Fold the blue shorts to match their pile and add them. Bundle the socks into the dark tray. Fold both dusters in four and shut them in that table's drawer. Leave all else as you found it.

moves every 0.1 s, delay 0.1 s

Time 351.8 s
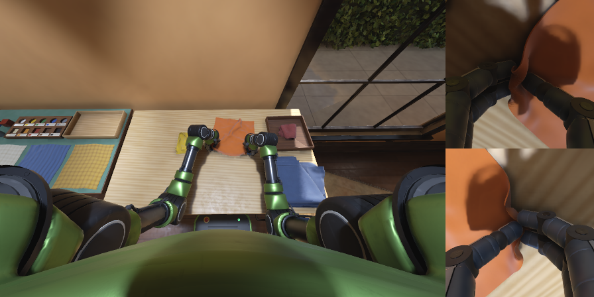C561 R539699354500600500563500422000t500494642i512506644m488507645e555653254 L484700361499600499580501560002t500509643i512490645m488490645e449651267 E500562

R500493499501499500500 L500493498501500500500t500492497i500507498
R501486498502499500500 L500487497502499500500
R501476498503499500500 L500477494503499499500m500507497
R502467497503499500500 L501468492503498499500t500492496i500507497m500508497
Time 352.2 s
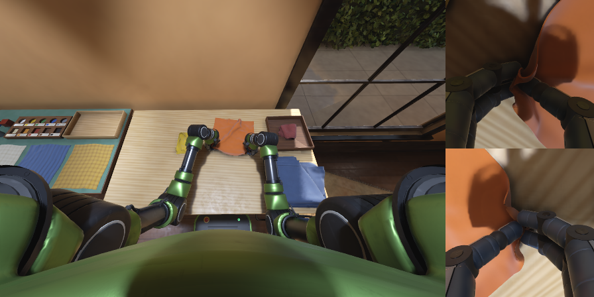C562 R539698353500600501563501423000t500494642i512506644m488507645e555653253 L484698361499600500580500560000t500505642i512493644m488493645e449651266 E500562

R503461496503498500500 L501462490503498499500
R503459495503498500500 L501460490503498500500
R503459494503497500500 L501460489503498500500i500507497
R503459494503497500500 L502460488503498500500
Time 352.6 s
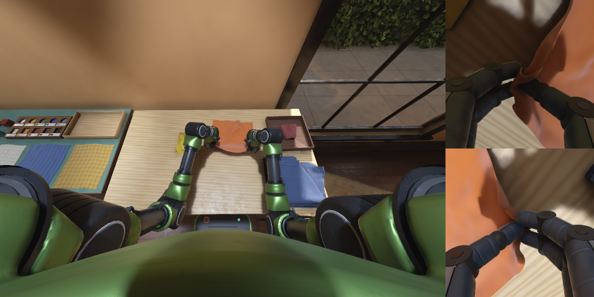C561 R540686353500600505565504424000t500494642i512506644m488507645e555653253 L485687358500600504578497562000t500506642i512494644m488493645e449651264 E500562

R503459493503497500500 L502461487504498500500
R502459492503498499500 L502461486504498500500
R502459491503498499500 L502461486503498500500t500491496
R502459491503497500500 L502461486503498500500
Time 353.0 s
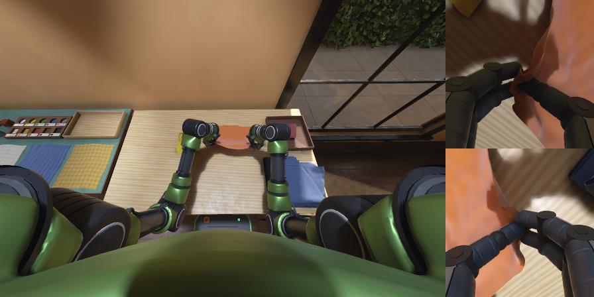C561 R541671351500600509567507426000t500494642i512506644m488507645e555653254 L485673354500600509577494564000t500506642i512494644m488493645e449652262 E500562

R502459491503497500500 L502460487503499500500
R502459491503498500500 L501460487503499500500
R502459491503499500500 L501460487
R502459491502500500500 L501461487502499500500i500508497
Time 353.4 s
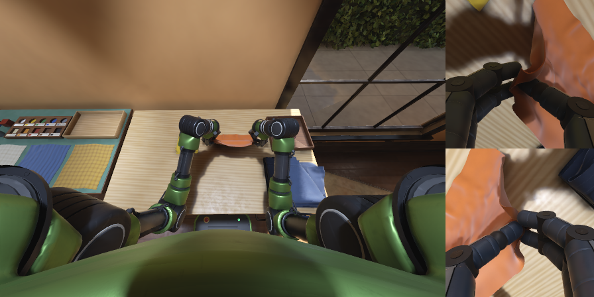C561 R541657348500599513570509429000t500494642i512506644m488507645e555652257 L486659350500599513576491565000t500505642i512494644m488493645e449652262 E500562

R502459491502500500500 L501460488503500500500
R501460491502500500500 L502460488503500500500
R501460490503500500500 L501460488503500500500
R501461490503500500500 L501460489
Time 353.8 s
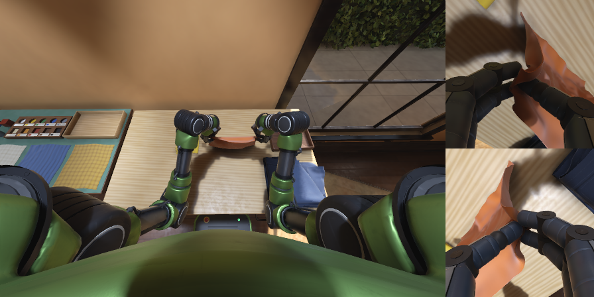C561 R542643345500599516570512429000t500494642i512506644m488507645e555652263 L486646346500599516575489565000t500505642i512494645m488493645e451651266 E500562

R501465491 L500465490502500500500
R500473493501500500500 L501472492
R500483496 L500484494
L500492497
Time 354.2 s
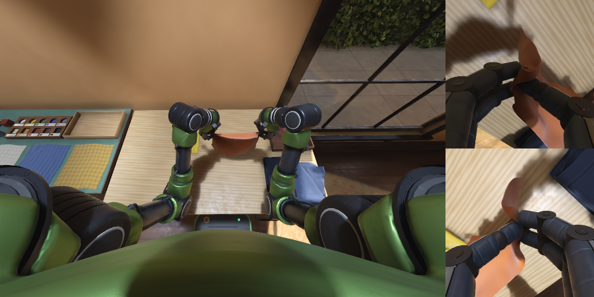C561 R543631343500598519570514430000t500494642i512506644m488507645e555650271 L487634343501598519575487565000t500505642i512494645m488493645e454649272 E500562

R500497498
hold
hold
hold
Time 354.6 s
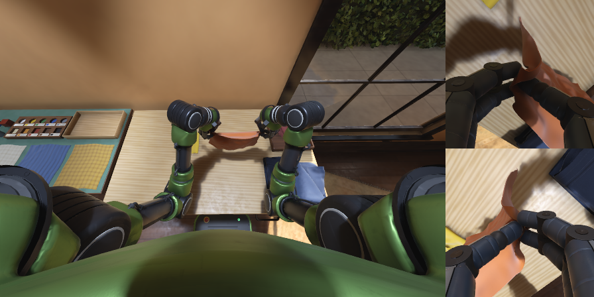C561 R543630342499598519570514430000t500494642i512506644m488507645e555650272 L487632342500598519575488565000t500505642i512494645m488493645e455649273 E500562

hold
hold
hold
hold
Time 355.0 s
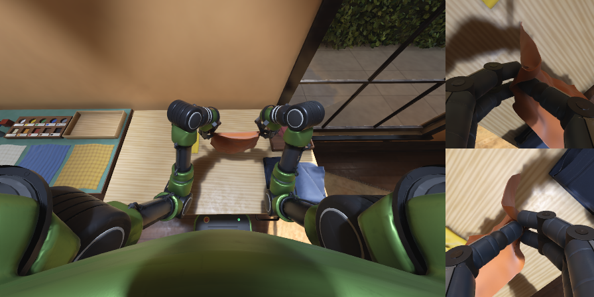C561 R543630342499598519570514430000t500494642i512506644m488507645e555650272 L487632342500598518575488565000t500505642i512494645m488493645e455649273 E500562

hold
hold
hold
hold
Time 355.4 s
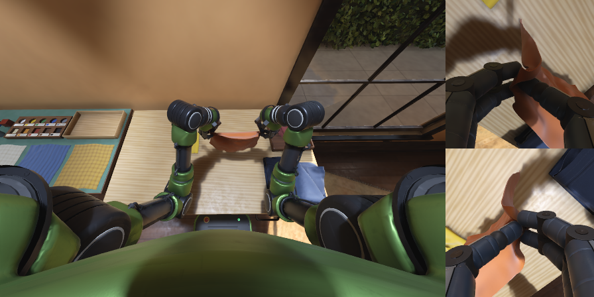C561 R543630342499598519570514430000t500494642i512506644m488507645e555650272 L487632342500598518575488565000t500505642i512494645m488493645e455649273 E500562

hold
hold
hold
hold
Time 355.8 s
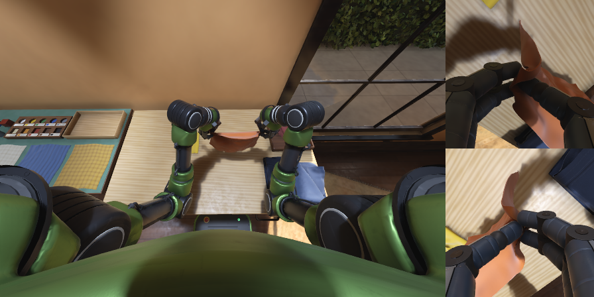C561 R543630342499598519570514430000t500494642i512506644m488507645e555650272 L487632342500598518575488565000t500505642i512494645m488493645e455649273 E500562

hold
hold
hold
hold
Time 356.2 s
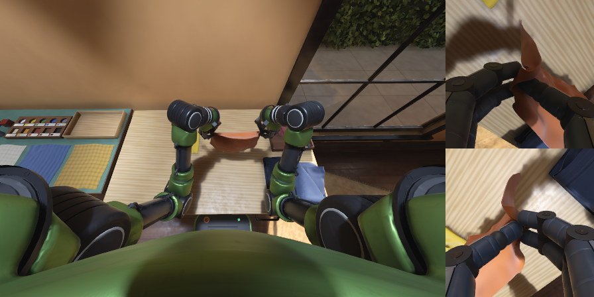C561 R543630342499598519570514430000t500494642i512506644m488507645e555650272 L487632342500598518575488565000t500505642i512494645m488493645e455649273 E500562

hold
hold
hold
hold
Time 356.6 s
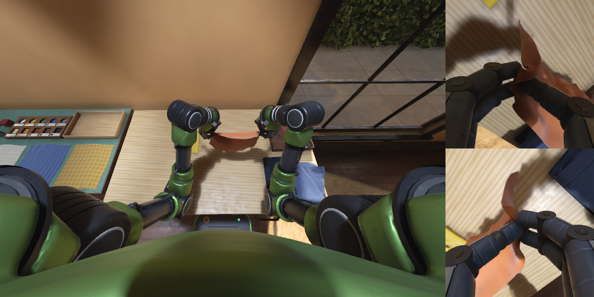C561 R543630342499598519570514430000t500494642i512506644m488507645e555650272 L487632342500598518575488565000t500505642i512494645m488493645e455649273 E500562

hold
hold
hold
hold
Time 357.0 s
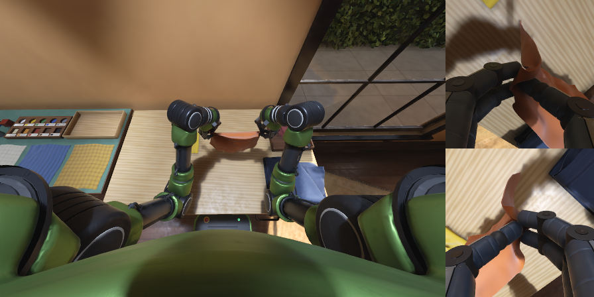C561 R543630342499598519570514430000t500494642i512506644m488507645e555650272 L487632342500598518575488565000t500505642i512494645m488493645e455649273 E500562

hold
hold
hold
R500505502 L500505502
R500512506 L500512506
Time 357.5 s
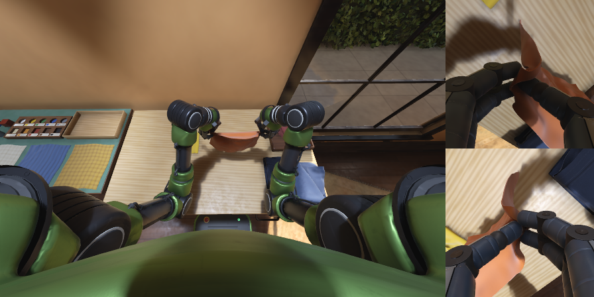C561 R543630342499598519570514430000t500494642i512506644m488507645e555650272 L487632342500598518575488565000t500505642i512494645m488493645e455649273 E500562

R500519512499500499500 L499519512499500500500
R499523517 L499524517
R499523523499500500500 L499523523499500500500
R500521527499500500500 L500521527499500500500
